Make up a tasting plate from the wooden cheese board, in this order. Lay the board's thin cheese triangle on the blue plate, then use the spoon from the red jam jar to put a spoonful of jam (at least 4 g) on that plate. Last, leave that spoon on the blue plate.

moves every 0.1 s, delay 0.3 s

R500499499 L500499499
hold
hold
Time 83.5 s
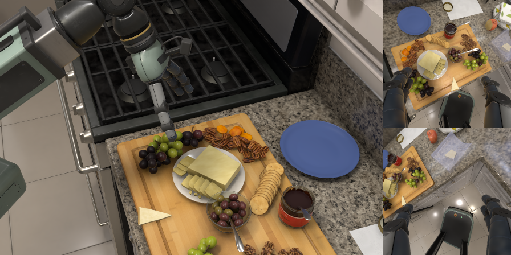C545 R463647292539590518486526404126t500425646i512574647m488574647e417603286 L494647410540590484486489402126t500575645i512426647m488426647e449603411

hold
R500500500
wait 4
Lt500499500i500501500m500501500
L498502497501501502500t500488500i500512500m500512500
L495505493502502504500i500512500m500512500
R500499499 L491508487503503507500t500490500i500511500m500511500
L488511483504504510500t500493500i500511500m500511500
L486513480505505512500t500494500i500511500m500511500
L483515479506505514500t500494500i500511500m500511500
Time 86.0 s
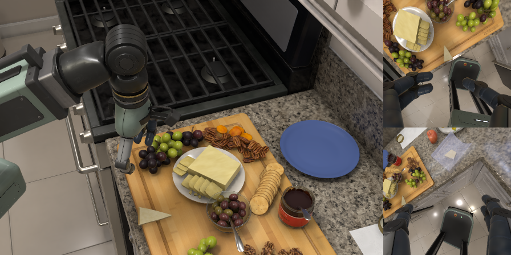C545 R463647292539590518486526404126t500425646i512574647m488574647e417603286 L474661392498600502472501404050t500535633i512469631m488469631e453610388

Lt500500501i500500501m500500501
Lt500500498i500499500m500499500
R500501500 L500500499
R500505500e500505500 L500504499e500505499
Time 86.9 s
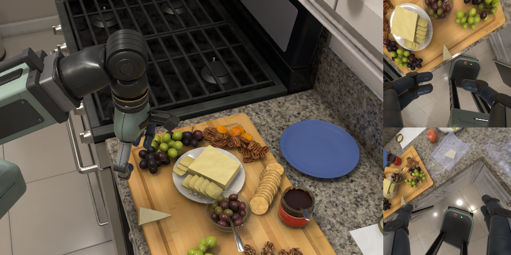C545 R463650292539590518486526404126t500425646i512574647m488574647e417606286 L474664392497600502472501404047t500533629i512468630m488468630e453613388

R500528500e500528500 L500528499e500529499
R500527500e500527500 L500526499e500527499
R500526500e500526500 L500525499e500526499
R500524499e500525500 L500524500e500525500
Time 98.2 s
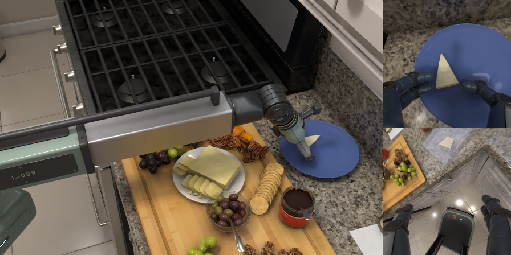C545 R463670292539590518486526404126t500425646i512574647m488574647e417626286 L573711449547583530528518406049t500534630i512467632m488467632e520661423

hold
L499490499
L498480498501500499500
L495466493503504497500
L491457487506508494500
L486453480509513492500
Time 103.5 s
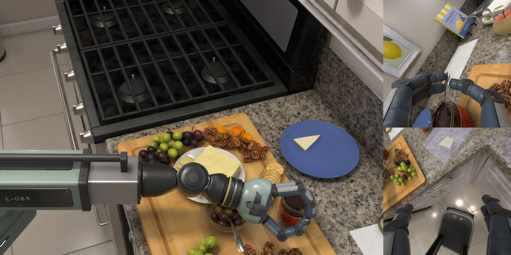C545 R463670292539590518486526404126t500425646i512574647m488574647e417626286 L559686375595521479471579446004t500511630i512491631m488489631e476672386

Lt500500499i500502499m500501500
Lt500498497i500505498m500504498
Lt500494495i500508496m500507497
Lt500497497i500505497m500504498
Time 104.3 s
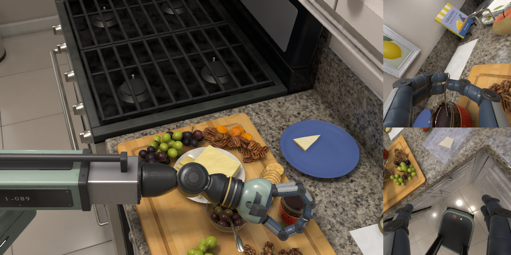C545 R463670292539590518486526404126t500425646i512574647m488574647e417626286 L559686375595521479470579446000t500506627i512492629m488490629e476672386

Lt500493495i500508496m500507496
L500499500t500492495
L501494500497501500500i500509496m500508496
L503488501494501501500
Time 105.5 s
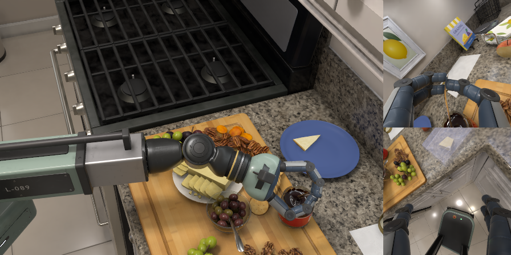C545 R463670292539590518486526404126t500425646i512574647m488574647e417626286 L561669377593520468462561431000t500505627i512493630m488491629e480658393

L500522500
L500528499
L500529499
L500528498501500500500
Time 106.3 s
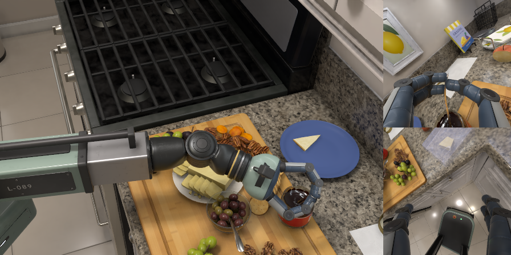C545 R463670292539590518486526404126t500425646i512574647m488574647e417626286 L561678377591520465460557428000t500505627i512493630m488491629e480665395

L499510489524500499500
L499507488525500499500
L499503486525500499500
L499500484525500499500
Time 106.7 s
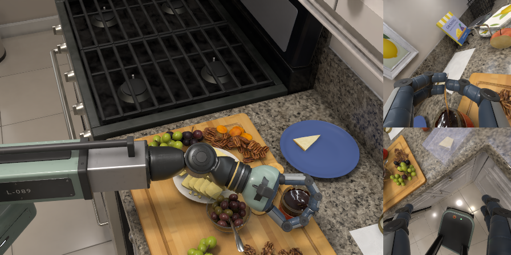C545 R463670292539590518486526404126t500425646i512574647m488574647e417626286 L561682374592526470461573443000t500505628i512493630m488491630e480666390

L499499484525500499500
L499498485525500499500
L499494486524500499500
L499489486522500499500
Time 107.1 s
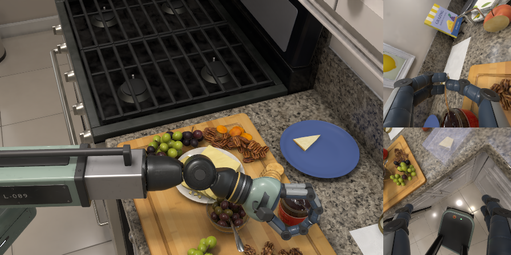C545 R463670292539590518486526404126t500425646i512574647m488574647e417626286 L560683370592532478462586466000t500505628i512493630m488491630e479664383

L499487489518499499500
L499489492513499499500
L500493495
hold
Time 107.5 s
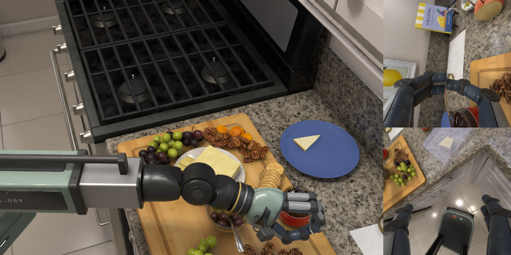C545 R463670292539590518486526404126t500425646i512574647m488574647e417626286 L560681365593535486463592489000t500505628i512493630m488491630e479661375

L500498499
L500499500501500500500
hold
hold
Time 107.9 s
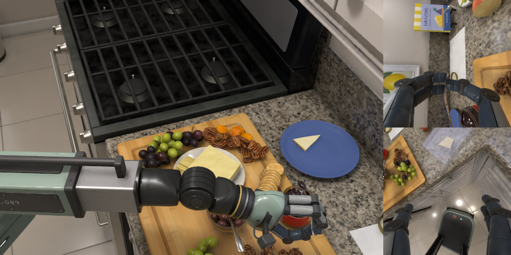C545 R463670292539590518486526404126t500425646i512574647m488574647e417626286 L560680364593535489464593494000t500505628i512493630m488491630e479659373

hold
hold
hold
L499500500
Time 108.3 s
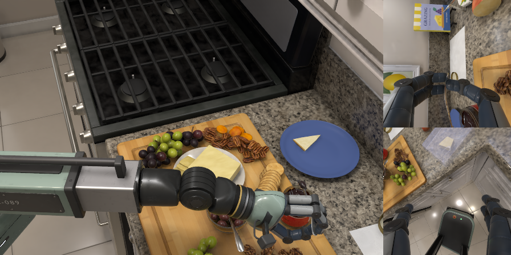C545 R463670292539590518486526404126t500425646i512574647m488574647e417626286 L560680364593535489464593495000t500505628i512493630m488491630e479659373

hold
hold
hold
L499500502500504500500
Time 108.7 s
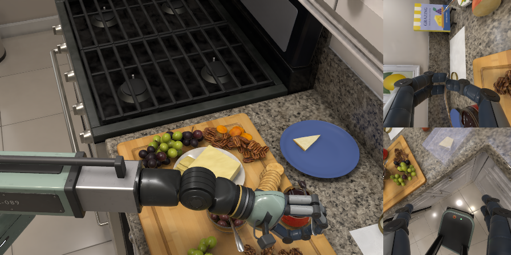C545 R463670292539590518486526404126t500425646i512574647m488574647e417626286 L560680364593535489464593495000t500505628i512493630m488491630e478660373

L497499505500507501500
L495499510499513501500
L493498513499518502500
L492497517498522501500
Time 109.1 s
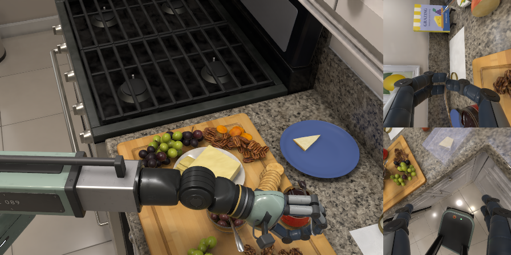C545 R463670292539590518486526404126t500425646i512574647m488574647e417626286 L560680365593535487464593496000t500505628i512493630m488491630e478660375

L492496519498524501500
L493495523497525501500
L498495527497523502500
L512497533493514503500
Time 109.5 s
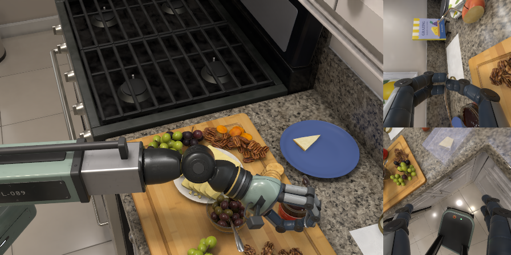C545 R463670292539590518486526404126t500425646i512574647m488574647e417626286 L557680370587537467461592503000t500505628i512493630m488491630e480659388

L529500538490502505500
L541504540488492507500
L547505539488485508500
L549506538488482508500
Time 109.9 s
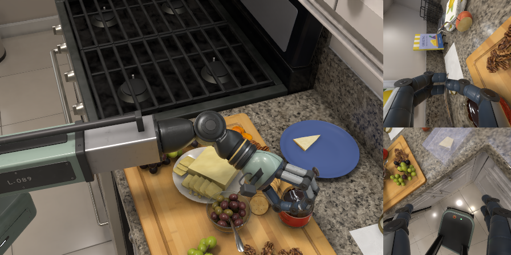C545 R463670292539590518486526404126t500425646i512574647m488574647e417626286 L560679379578537449459591504000t500505628i512493630m488491630e488658405

L549506538488480508500
L548506539487480508500
L546505539486480507500
L539501536485481505500
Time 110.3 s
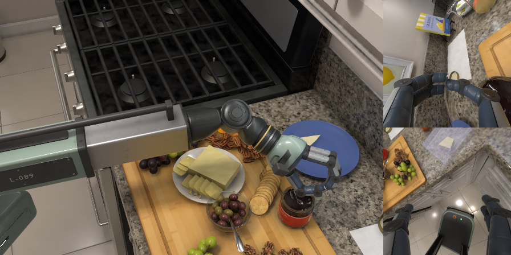C545 R463670292539590518486526404126t500425646i512574647m488574647e417626286 L576682392582538458452586483000t500505628i512493630m488491630e501659412

L530498531483483503500
L521494526481484501500
L515492524480486500500
L512491523480486499500t500492496m500508494
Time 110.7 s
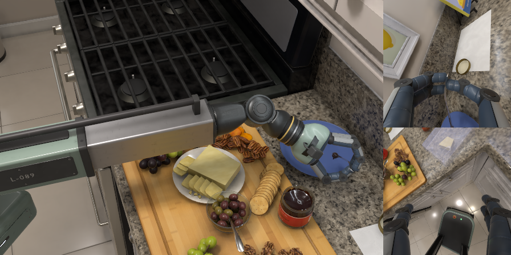C545 R463670292539590518486526404126t500425646i512574647m488574647e417626286 L590683404587538470452578459000t500505628i512493630m488491630e512660417

L511491524480487499500
L510492525479486498500
L509493526479487498500
L508495526479487498500
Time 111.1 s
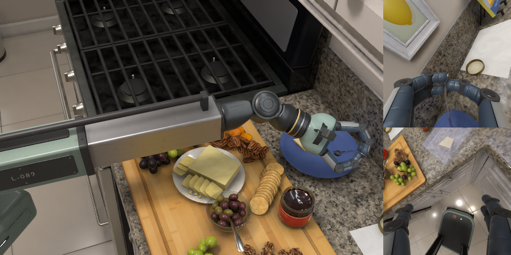C545 R463670292539590518486526404126t500425646i512574647m488574647e417626286 L595680413592532476460565436000t500505628i512493630m488491629e515661420

L508496527480487498500
L507497527479486499500
L505498527479487499500
L503499527479487499500
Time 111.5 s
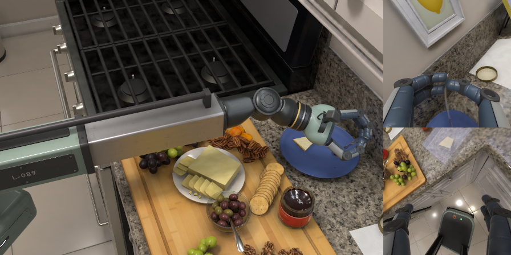C545 R463670292539590518486526404126t500425646i512574647m488574647e417626286 L598679421595525483472548417000t500505628i512493630m488491629e516663424

L502499526479487499500
L500500525479487499500
L499501524479487499500
L498502524479487499500
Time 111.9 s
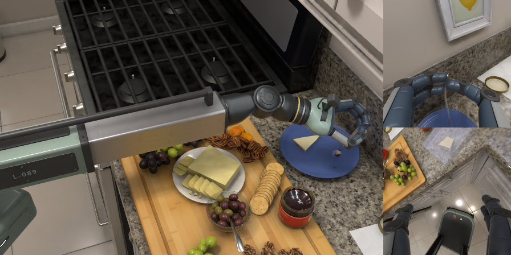C545 R463670292539590518486526404126t500425646i512574647m488574647e417626286 L600678432597521493488524404000t500505628i512493630m488491629e517665428

L497503524479488499500
L496505524479488499500
L495506523479488499500
L494508522479487499500
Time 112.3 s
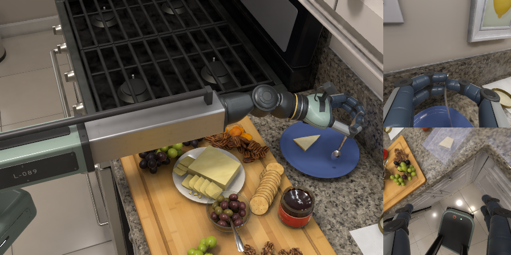C545 R463670292539590518486526404126t500425646i512574647m488574647e417626286 L600679439598520501500503400000t500505628i512493630m488491629e516666430

L494509521479487499500
L493511520479487500500
L493512520479487500500
L492514519480486501500
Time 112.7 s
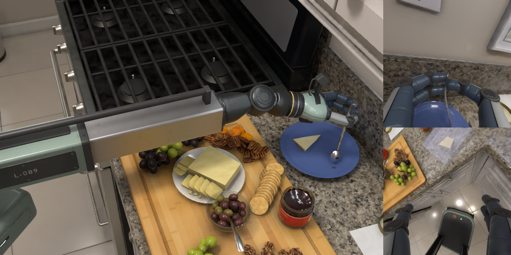C545 R463670292539590518486526404126t500425646i512574647m488574647e417626286 L598682447597521509514479403000t500505628i512493630m488491629e515669432

L491515517480485502500
L491516516481485502500
L490517514481484502500i500511493m500508495
L490518513481484502500
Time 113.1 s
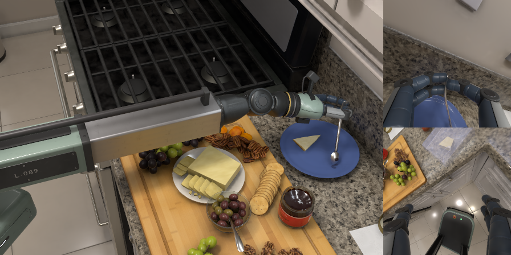C545 R463670292539590518486526404126t500425646i512574647m488574647e417626286 L596687454595525519528458414000t500505628i512493630m488491629e514670433

L489518512480484503500
L489517511481485503500
L489516509482485503500
L490514506486488502500
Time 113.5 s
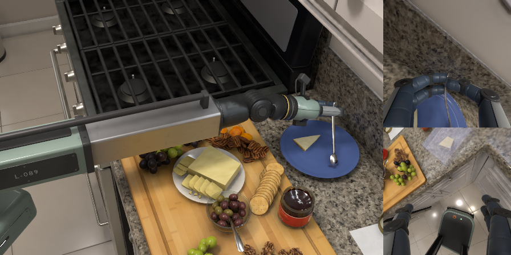C545 R463670292539590518486526404126t500425646i512574647m488574647e417626286 L592693458590533529543442431000t500505628i512493630m488491629e514672432

L493510504489491501500
L495506502
hold
L499500500499499501500
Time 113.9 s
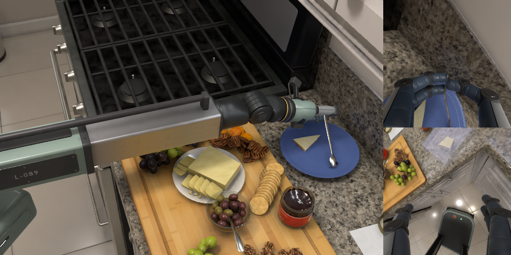C545 R463670292539590518486526404126t500425646i512574647m488574647e417626286 L589699461585541535553432449000t500505628i512493630m488491629e514672431

hold
L500498499
hold
hold
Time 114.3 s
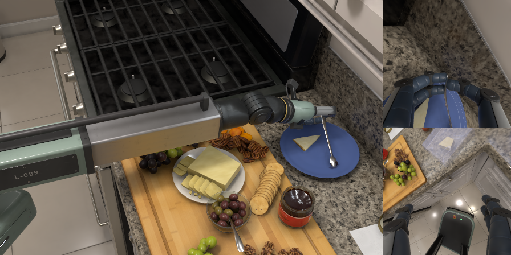C545 R463670292539590518486526404126t500425646i512574647m488574647e417626286 L589700462583542535555431452000t500506628i512493630m488491629e514672431

hold
L502495498503502500500
L503491496506504499500
L506484493510508499500
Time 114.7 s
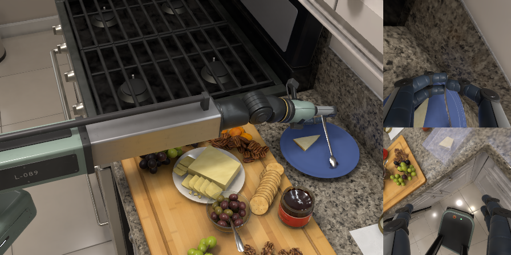C545 R463670292539590518486526404126t500425646i512574647m488574647e417626286 L589699462583542535555432452000t500506628i512493630m488491629e514672431

L508478491514511499500
L510474488517514500500
L510473486519515500500
L510473484519515499500
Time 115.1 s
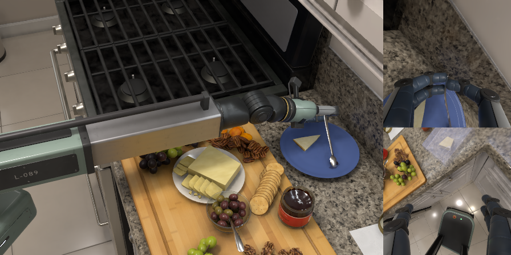C545 R463670292539590518486526404126t500425646i512574647m488574647e417626286 L590695460586539533551436442000t500506628i512493630m488491629e514671431

L510473483519515499500
L509473481519516499500
L508474480519516499500
L507476478519517499500
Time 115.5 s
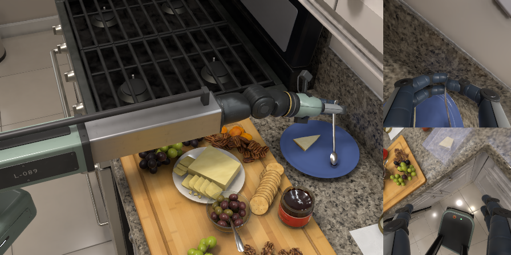C545 R463670292539590518486526404126t500425646i512574647m488574647e417626286 L594687455591532526539450423000t500506628i512493630m488491629e515667431

L505478476519517499500
L504480475519517499500
L503481474518518499500
L502482473518518499500
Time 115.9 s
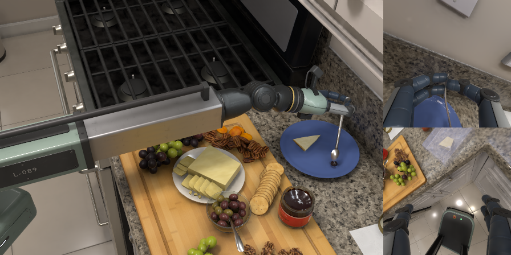C545 R463670292539590518486526404126t500425646i512574647m488574647e417626286 L596679448595527515523468408000t500506628i512493630m488491629e515663431

L501483473517518499500
L500485472517518498500
L499486472517518499500
L498486471518518499500
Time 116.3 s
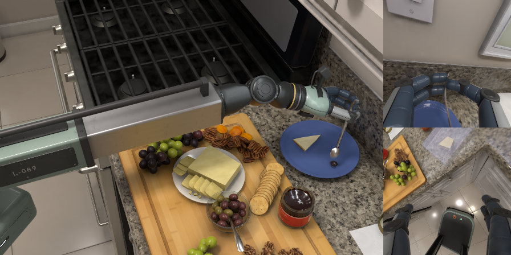C545 R463670292539590518486526404126t500425646i512574647m488574647e417626286 L597674439597524501504487401000t500506628i512493630m488491629e514660430

L497487471518518499500
L496489471518518499500
L494491471517518499500
L493491471517518499500
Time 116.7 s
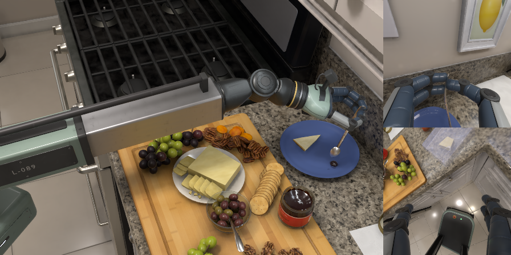C545 R463670292539590518486526404126t500425646i512574647m488574647e417626286 L597669430596524486484507402000t500506628i512493630m488491629e515656430

L490491470517518499500
L484490464517516498500
L475490456516514497500
L466488449513510495500
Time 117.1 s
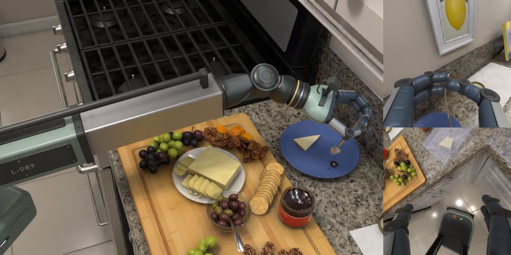C545 R463670292539590518486526404126t500425646i512574647m488574647e417626286 L594667420592527472465526410000t500506628i512493630m488491629e515652429

L460487445509506494500
L457485443506502493500
L456485443505500493500
L455486444504499492500
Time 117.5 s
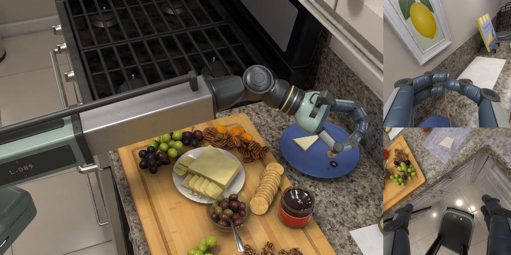C545 R463670292539590518486526404126t500425646i512574647m488574647e417626286 L585664405589528465456542420000t500506628i512493630m488491629e506649419

L456490445503499493500
L463502453502501494500
L472516463501503497500
L483526476
